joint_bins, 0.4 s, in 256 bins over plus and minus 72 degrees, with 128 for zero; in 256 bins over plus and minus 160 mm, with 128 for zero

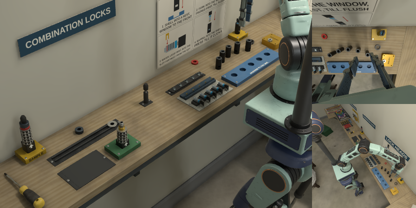R joints 34 40 -5 82 4 59 -55, 482 -347 152, -1 1 -100, 25 -97 -1, 44. Torso joints 417. Base. Camera -614 1270 1154, 57 -56 -60, -71 -71 0

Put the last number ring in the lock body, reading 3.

134 148 125 102 131 136 135 82 128 128 128 128
